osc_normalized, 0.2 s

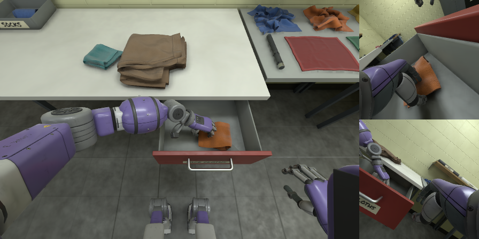R 194 -312 818, 47 0 -88, 88 0 47, 32, tips 15 24 124, 21 70 125, 4 70 125, -12 70 121. L 402 -107 653, -1 -13 -99, 3 99 -14, 41, tips 15 -19 124, 21 -75 126, 4 -75 125, -13 -75 121. Base. Head 0 62. Camera 163 0 1252, 47 0 -88, 0 -100 0

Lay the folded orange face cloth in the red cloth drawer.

[0.000, 0.000, 0.000, 0.000, 0.000, 0.000, 0.34, 0.000, 0.000, 0.000, 0.000, 0.000, 0.000, 0.000, 0.000, 0.000, 0.000, 0.000, 0.000, -0.001, -0.001, -0.052, 0.000, 0.000, 0.000, 0.16, 0.000, 0.000, 0.000, 0.000, 0.000, 0.000, 0.000, 0.000, 0.000, 0.000, 0.000, 0.000, 0.000, 0.000, 0.000, 0.000, 0.000]
